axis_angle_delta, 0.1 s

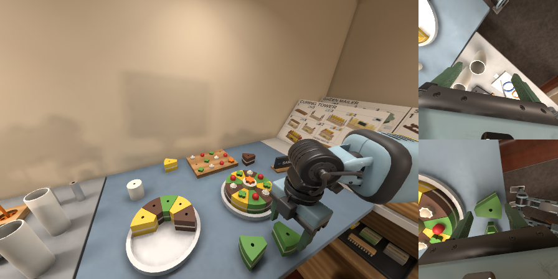R 392 -280 58, 0 0 -100, -99 -13 0, 71. L 380 309 194, -1 0 -100, -58 81 0, 110. Base. Head -16 25. Camera 229 -26 419, 87 -25 -42, -28 -96 0

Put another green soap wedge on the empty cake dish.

right position: 0.0 0.0 -1.3
left position: 0.0 0.0 0.0
base: 0.0 0.0 0.0
head: 0.0 -0.1
